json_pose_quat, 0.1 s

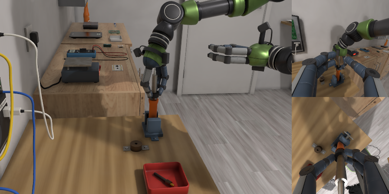R 518 -68 144, -1 0 -100, -58 -81 0, 20, tips 0 -20 144, 12 17 146, -12 18 146. L 356 -5 301, 93 -37 -2, -37 -93 -1, 22, tips 0 20 146, 12 -19 147, -12 -19 146. Camera 543 773 491, 0 -92 -40, -100 -1 4
{"right": {"position": [0.518, -0.068, 0.144], "rotation": [0.001, 0.952, -0.305, -0.003], "gripper": 0.020, "thumb": [0.000, -0.020, 0.144], "index": [0.012, 0.017, 0.146], "middle": [-0.012, 0.018, 0.146]}, "left": {"position": [0.356, -0.005, 0.301], "rotation": [0.126, 0.701, -0.137, 0.689], "gripper": 0.022, "thumb": [0.000, 0.020, 0.146], "index": [0.012, -0.019, 0.147], "middle": [-0.012, -0.019, 0.146]}}

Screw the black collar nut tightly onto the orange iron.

{"right": {"position": [0.517, -0.068, 0.144], "rotation": [0.000, 0.952, -0.307, 0.000], "gripper": 0.005, "thumb": [0.000, -0.004, 0.138], "index": [0.012, 0.005, 0.141], "middle": [-0.012, 0.006, 0.141]}, "left": {"index": [0.012, -0.019, 0.146]}}
